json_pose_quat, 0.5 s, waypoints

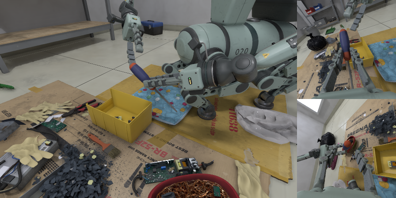R 520 176 364, 4 88 -48, 31 -47 -83, 60. L 485 277 307, 70 -62 -34, -69 -72 -11, 23. Camera 580 699 530, -16 -82 -55, -98 21 -3
{"right": {"position": [0.520, 0.176, 0.364], "rotation": [0.500, -0.852, -0.125, -0.095], "gripper": 0.060}, "left": {"position": [0.485, 0.277, 0.307], "rotation": [0.172, 0.747, -0.335, 0.547], "gripper": 0.023}}

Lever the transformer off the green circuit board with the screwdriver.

{"right": {"position": [0.521, 0.198, 0.350], "rotation": [0.504, -0.849, -0.126, -0.099]}, "left": {"position": [0.485, 0.277, 0.308], "rotation": [0.173, 0.744, -0.337, 0.550], "gripper": 0.000}}
